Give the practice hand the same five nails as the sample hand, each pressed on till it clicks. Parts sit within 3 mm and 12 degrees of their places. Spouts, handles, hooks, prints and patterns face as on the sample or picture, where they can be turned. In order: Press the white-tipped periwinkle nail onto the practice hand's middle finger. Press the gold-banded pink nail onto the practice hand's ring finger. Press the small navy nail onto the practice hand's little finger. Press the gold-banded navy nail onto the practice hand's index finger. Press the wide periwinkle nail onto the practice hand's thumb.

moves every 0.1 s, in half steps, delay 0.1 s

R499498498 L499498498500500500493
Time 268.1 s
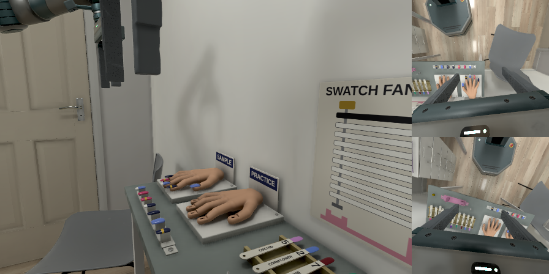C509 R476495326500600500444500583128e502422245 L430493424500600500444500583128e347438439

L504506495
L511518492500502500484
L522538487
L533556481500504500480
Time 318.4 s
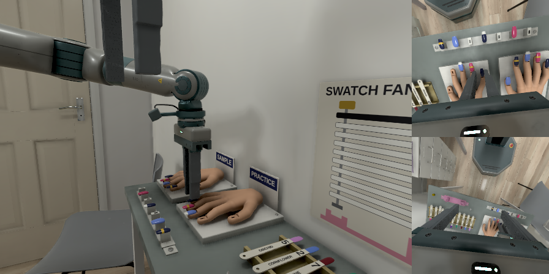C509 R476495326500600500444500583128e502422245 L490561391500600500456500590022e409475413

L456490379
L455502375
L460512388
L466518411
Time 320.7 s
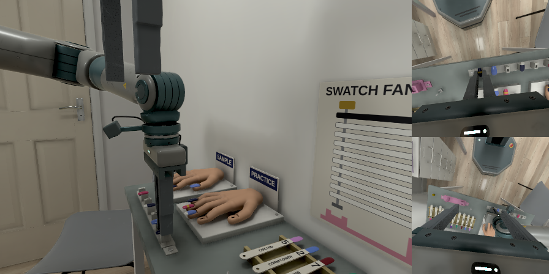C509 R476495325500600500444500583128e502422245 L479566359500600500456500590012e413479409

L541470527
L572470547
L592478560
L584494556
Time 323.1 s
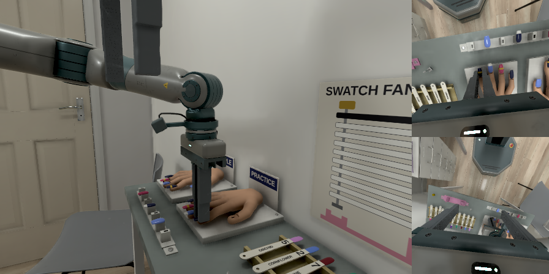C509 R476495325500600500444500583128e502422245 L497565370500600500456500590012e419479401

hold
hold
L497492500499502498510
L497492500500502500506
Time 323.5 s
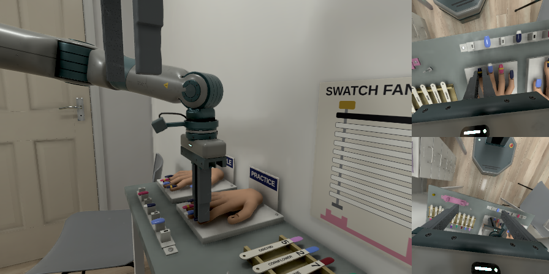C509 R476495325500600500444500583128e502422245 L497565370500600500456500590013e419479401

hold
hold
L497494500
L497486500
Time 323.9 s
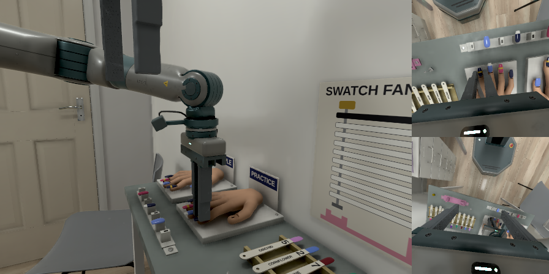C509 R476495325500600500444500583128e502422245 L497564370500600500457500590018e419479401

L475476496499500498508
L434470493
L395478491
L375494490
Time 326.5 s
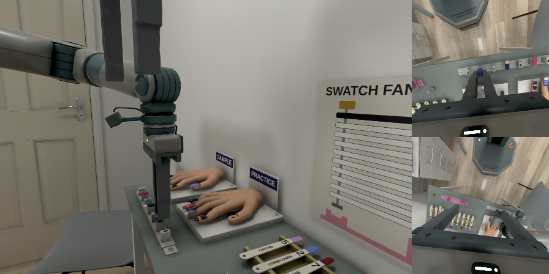C509 R476495325500600500444500583128e502422245 L477561368500600499457501590015e407477415

L597476505502500499500
L609482506
L614488505
L609494506
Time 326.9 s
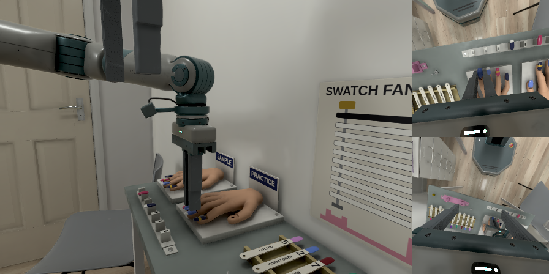C509 R476495325500600500444500583128e502422245 L494558369499600499457500590015e416475406

L596502503
L577510505
L550518504
L524524503
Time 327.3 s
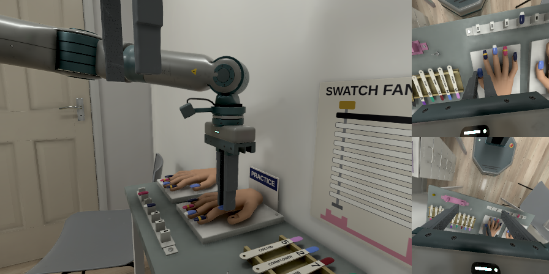C509 R476495325500600500444500583128e502422245 L511559370499600499457500590015e428476390

L506522501502500499500
L498514501
hold
hold
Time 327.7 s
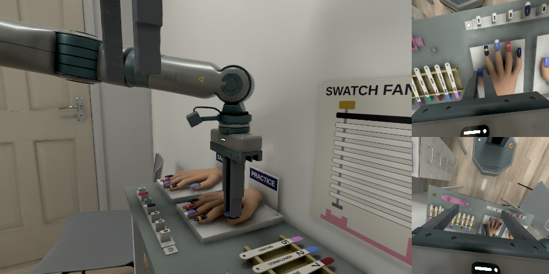C509 R476495325500600500444500583128e502422245 L513562370500600500457500590015e430479385

hold
L496502501
L496506501
L496514501
L497518500
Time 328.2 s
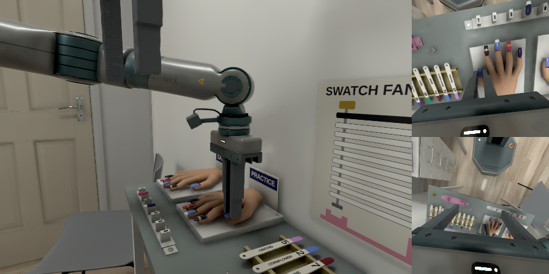C509 R476495325500600500444500583128e502422245 L513563370500600500457500590015e430479384

L497524500
L496532501
L496538501
L496542501
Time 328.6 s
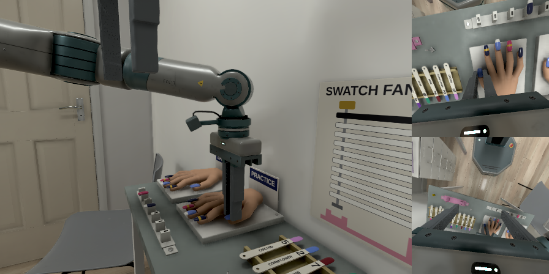C509 R475494325500600500444500583128e502422245 L513564370501600500457500590015e431480383

L496532501
L497518500
L497506500
L497496500
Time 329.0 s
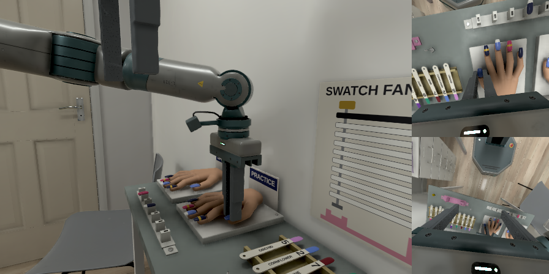C509 R475495325500600500444500583128e502422245 L513564370500600500457500590015e431481383

L497492500
hold
hold
L497492500
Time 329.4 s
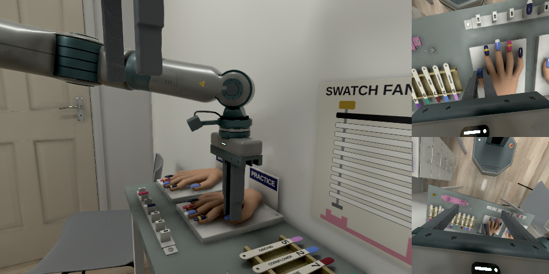C509 R476495325500600500444500583128e502422245 L513564370499600500457500590015e430480384

hold
L496496501
hold
hold
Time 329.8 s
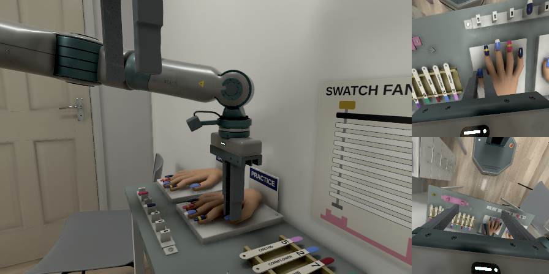C509 R476495325500600500444500583128e502422245 L513564370500600500457500590015e430480384

hold
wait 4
L496498501500500500510
L496498501500500500506
hold
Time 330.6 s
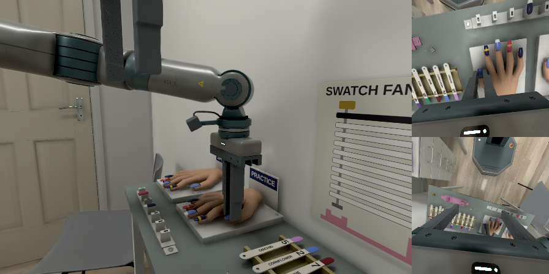C509 R476495325500600500444500583128e502422245 L513564370500600500457500590023e430480384

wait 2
L496490498
L496478498
L496458498
L493442497500498500540
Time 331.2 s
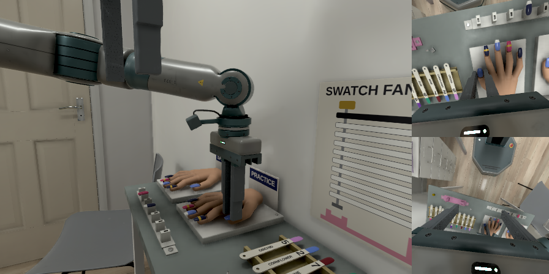C509 R476495325500600500444500583128e502422245 L513563370500600500457500590021e430479385

L487426495500498500540
L477414492500500500540
L470410489500500500540
L468412486500500500540
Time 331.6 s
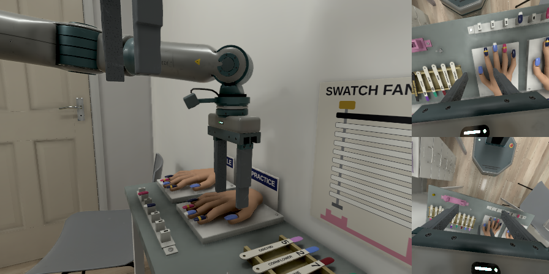C509 R476495325500600500444500583128e502422245 L512553369500600500456500590076e429473389

L468426486500500500527
L471444486
L479466491498500501500
L488482496
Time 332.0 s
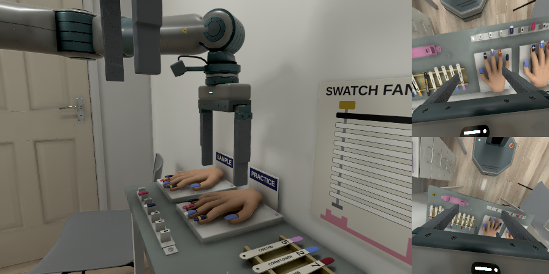C509 R476495325500600500444500583128e502422245 L507538367501600501456500590128e426464395

hold
hold
hold
hold
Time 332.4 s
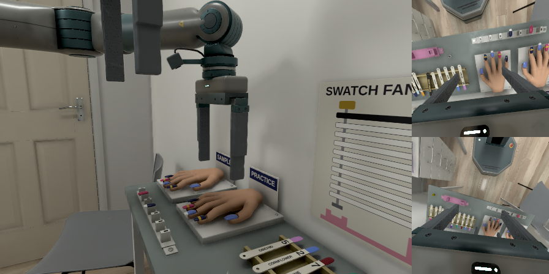C509 R476495325500600500444500583128e502422245 L505536366500600500456500590128e425463396

hold
hold
hold
hold
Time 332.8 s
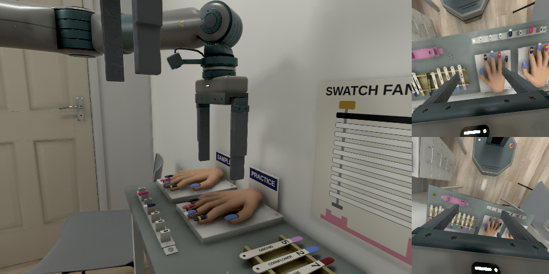C509 R476495325500600500444500583128e502422245 L505536366500600500456500590128e425463396

L497498500
hold
hold
hold
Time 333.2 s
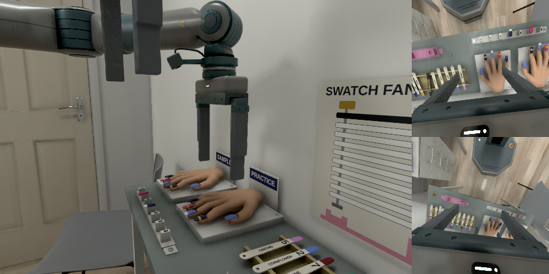C509 R476495325500600500444500583128e502422245 L505536366500600500456500590128e425463396

done
